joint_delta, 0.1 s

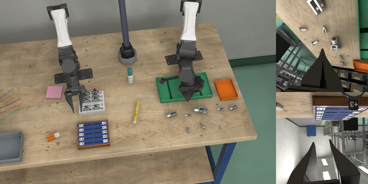R joints 3 -38 154 3 90 -9, 358 -292 107, 88 5 -48, -13 98 -14, 32. L joints 19 0 112 45 111 67, 400 209 97, 46 22 -86, -74 63 -23, 0. Camera 1292 -172 1394, -60 10 -79, 20 98 -2

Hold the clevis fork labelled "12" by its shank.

L500500500497498496500
